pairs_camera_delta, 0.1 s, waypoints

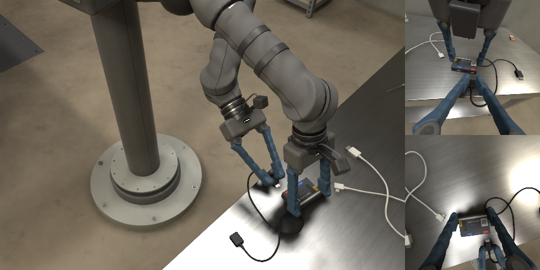R 232 137 839, 16 80 57, -83 42 -36, 74. L 160 95 877, 48 87 -9, -83 43 -36, 15. Camera 751, 0 -65 -76

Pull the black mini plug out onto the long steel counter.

R: position x=+0 y=+3 z=+1 rotation rx=+0.2 ry=-0.1 rz=-0.3 grip=-12 | L: position x=-1 y=-1 z=+3 rotation rx=+0.1 ry=-0.1 rz=-0.1 grip=-7
